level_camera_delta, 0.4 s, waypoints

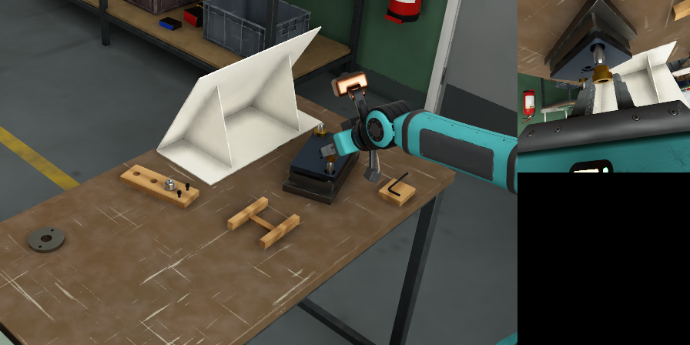R 219 883 1355, -39 69 62, -85 0 -53, 30. Camera 1831, 3 58 82, 100 -6 0

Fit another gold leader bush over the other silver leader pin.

R500504499500500500470
